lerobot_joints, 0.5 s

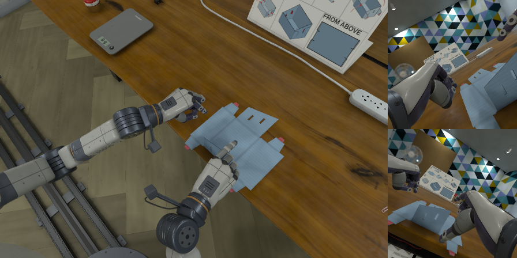R joints 29 20 -40 122 -13 -64 50, 591 -49 89, 66 22 -72, 73 2 68, 71, tips 15 -12 123, 15 105 124, 6 44 74, -10 40 66, -22 38 60. L joints 31 23 -27 107 12 -47 30, 673 106 74, 61 -28 -74, -74 14 -66, 0, tips 21 -44 80, 17 -47 124, 6 -43 74, -10 -40 66, -22 -39 60. Torso joints 505. Camera 394 -230 758, 28 40 -87, 72 -69 -9
{"right_j1.pos": 28.7, "right_j2.pos": 19.9, "right_j3.pos": -39.8, "right_j4.pos": 122.4, "right_j5.pos": -13.1, "right_j6.pos": -64.3, "right_j7.pos": 50.4, "right_grip.pos": 74, "right_thumb_x.pos": 14.9, "right_thumb_y.pos": -11.8, "right_thumb_z.pos": 123.1, "right_index_x.pos": 15.4, "right_index_y.pos": 105.4, "right_index_z.pos": 123.5, "right_middle_x.pos": 6.0, "right_middle_y.pos": 43.6, "right_middle_z.pos": 74.4, "right_ring_x.pos": -9.7, "right_ring_y.pos": 39.7, "right_ring_z.pos": 66.4, "right_little_x.pos": -21.6, "right_little_y.pos": 38.5, "right_little_z.pos": 59.6, "left_j1.pos": 31.2, "left_j2.pos": 22.6, "left_j3.pos": -27.0, "left_j4.pos": 106.7, "left_j5.pos": 12.3, "left_j6.pos": -46.8, "left_j7.pos": 29.5, "left_grip.pos": 0, "left_thumb_x.pos": 21.1, "left_thumb_y.pos": -44.2, "left_thumb_z.pos": 80.5, "left_index_x.pos": 17.3, "left_index_y.pos": -47.2, "left_index_z.pos": 124.3, "left_middle_x.pos": 6.0, "left_middle_y.pos": -43.4, "left_middle_z.pos": 74.3, "left_ring_x.pos": -9.9, "left_ring_y.pos": -40.0, "left_ring_z.pos": 66.3, "left_little_x.pos": -22.4, "left_little_y.pos": -38.6, "left_little_z.pos": 59.5, "t1.pos": 505.3}

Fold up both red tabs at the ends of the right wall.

{"right_j1.pos": 28.7, "right_j2.pos": 19.9, "right_j3.pos": -39.8, "right_j4.pos": 122.3, "right_j5.pos": -13.1, "right_j6.pos": -64.3, "right_j7.pos": 50.4, "right_grip.pos": 74, "right_thumb_x.pos": 15.0, "right_thumb_y.pos": -11.8, "right_thumb_z.pos": 123.2, "right_index_x.pos": 15.6, "right_index_y.pos": 105.9, "right_index_z.pos": 123.9, "right_middle_x.pos": 5.9, "right_middle_y.pos": 43.4, "right_middle_z.pos": 74.7, "right_ring_x.pos": -9.7, "right_ring_y.pos": 39.7, "right_ring_z.pos": 66.3, "right_little_x.pos": -21.4, "right_little_y.pos": 38.6, "right_little_z.pos": 59.5, "left_j1.pos": 31.2, "left_j2.pos": 22.6, "left_j3.pos": -27.0, "left_j4.pos": 106.7, "left_j5.pos": 12.4, "left_j6.pos": -46.7, "left_j7.pos": 29.5, "left_grip.pos": 60, "left_thumb_x.pos": 15.9, "left_thumb_y.pos": 5.3, "left_thumb_z.pos": 124.5, "left_index_x.pos": 15.3, "left_index_y.pos": -101.9, "left_index_z.pos": 125.3, "left_middle_x.pos": 5.9, "left_middle_y.pos": -43.4, "left_middle_z.pos": 74.3, "left_ring_x.pos": -9.9, "left_ring_y.pos": -39.9, "left_ring_z.pos": 66.6, "left_little_x.pos": -21.4, "left_little_y.pos": -38.6, "left_little_z.pos": 59.5, "t1.pos": 505.3}
